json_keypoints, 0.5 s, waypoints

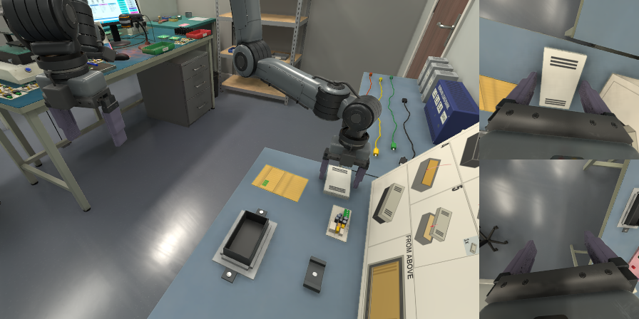R 503 48 230, 0 0 -100, 0 100 0, 94. L 294 594 18, 1 0 -100, 21 98 0, 83. Base. Camera 849 402 493, -77 -14 -62, -18 98 1
{"right": {"points": [503.2, 48.3, 350.1, 503.2, -8.7, 230.1, 503.2, 105.3, 230.1]}, "left": {"points": [293.2, 593.9, 137.7, 305.4, 644.5, 17.8, 283.4, 543.4, 17.5]}, "base": [0.0, 0.0, 0.000]}

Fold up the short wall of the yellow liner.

{"left": {"points": [296.1, 565.2, 184.6, 307.3, 616.0, 64.7, 284.4, 515.1, 64.4]}, "base": [-0.1, 0.1, 0.000]}
